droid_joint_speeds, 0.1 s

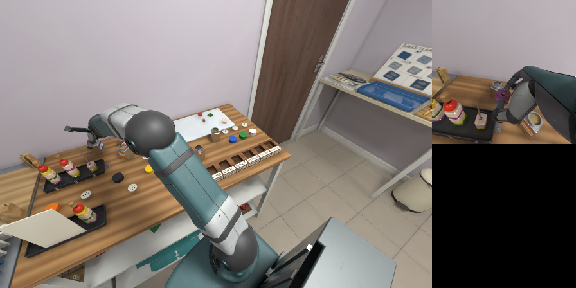R joints -11 36 81 13 49, 774 181 1016, 27 52 -81, 90 -43 2, 16, tips 18 25 107, 18 67 108, 6 45 63. Torso joints 565. Base. Head -42 44. Camera 1 118 1521, 54 -48 -69, -67 -74 0

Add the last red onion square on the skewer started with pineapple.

[-0.16, 0.16, -0.25, 0.03, 0.02, 0.99, 0.000, 0.000, 0.000, 0.000, 0.000, 0.000, 0.000, 0.000, 0.000, 0.000, 0.000, 0.000, 0.00, 0.00, 0.00]
